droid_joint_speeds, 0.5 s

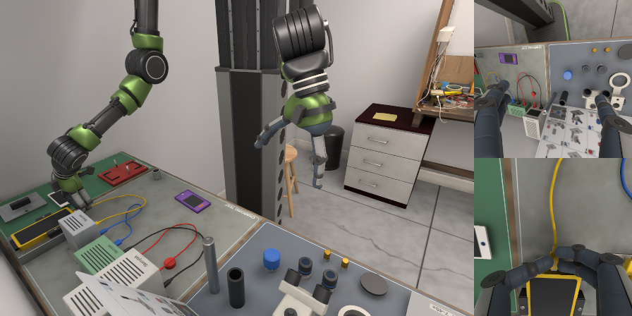R joints 13 6 59 -44 -64 -81, 437 -371 32, 1 1 -100, 4 100 1, 3, tips 0 -8 127, 12 11 131, -12 13 132. L joints 15 -19 131 -18 -97 -127, 327 281 300, -4 -30 -95, 31 90 -30, 126, tips 0 75 145, 12 -74 147, -12 -74 147. Torso joints 824. Base. Camera 797 415 569, -77 -42 -48, -45 89 -5

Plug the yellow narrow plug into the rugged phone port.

[0.00, -0.07, 0.07, 0.00, -0.01, -0.01, 0.87, 0.000, -0.019, 0.003, 0.000, 0.022, 0.001, 0.000, 0.022, 0.001, 0.01, -0.01, 0.01, 0.00, 0.00, -0.01, 0.00, 0.000, 0.000, 0.000, 0.000, 0.000, 0.000, 0.000, 0.000, 0.000, 0.000, 0.001, -0.001, 0.002]
